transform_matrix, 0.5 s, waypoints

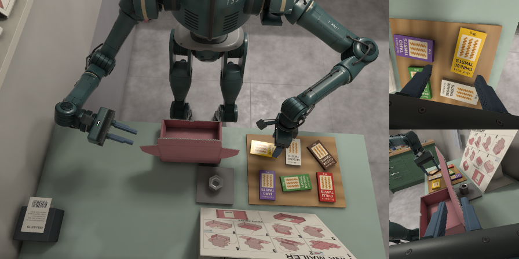R 512 -234 234, 19 94 -30, 98 -20 0, 26. L 465 263 106, 21 -1 -98, -97 13 -21, 75. Base. Camera 814 -17 1063, -38 -2 -93, -6 100 0
right matrix: 0.062 0.980 0.188 0.512 0.292 -0.198 0.936 -0.234 0.954 -0.003 -0.299 0.234; gripper: 0.026
left matrix: -0.128 -0.970 0.207 0.465 -0.992 0.129 -0.008 0.263 -0.019 -0.206 -0.978 0.106; gripper: 0.075
base: 0.000 0.000 0.000

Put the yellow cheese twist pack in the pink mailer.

right matrix: 0.032 0.999 -0.020 0.527 0.305 0.009 0.952 -0.172 0.952 -0.037 -0.305 0.228
left matrix: -0.122 -0.992 0.016 0.455 -0.993 0.122 -0.001 0.240 -0.001 -0.016 -1.000 0.036
